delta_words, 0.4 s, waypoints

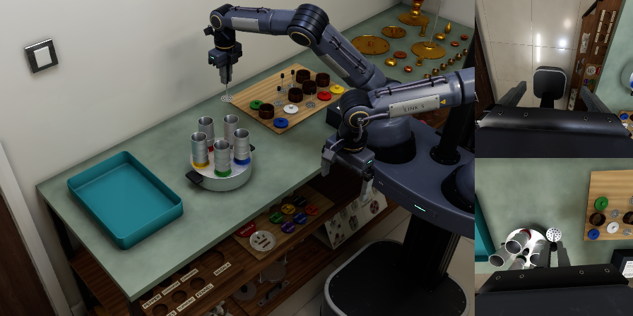R -54 940 1478, 0 100 1, 71 0 70, 12. L 247 882 906, 0 100 0, -66 0 75, 110. Base. Camera 2011, -1 66 75, 100 2 0

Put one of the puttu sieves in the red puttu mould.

R left 71 up 25 near 116 tipaway 0 close 12 L right 0 tipaway 0 B500500500
